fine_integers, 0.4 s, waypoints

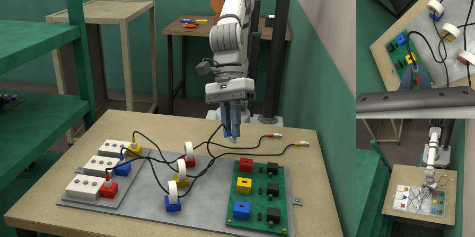R 636 33 132, 48 16 -86, -39 -85 -37, 13. Base. Camera 1337 72 519, -87 -21 -45, -23 97 0
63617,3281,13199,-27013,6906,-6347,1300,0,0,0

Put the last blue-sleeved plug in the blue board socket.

71026,2960,11709,-28223,3775,-9243,0,-6,-2,3
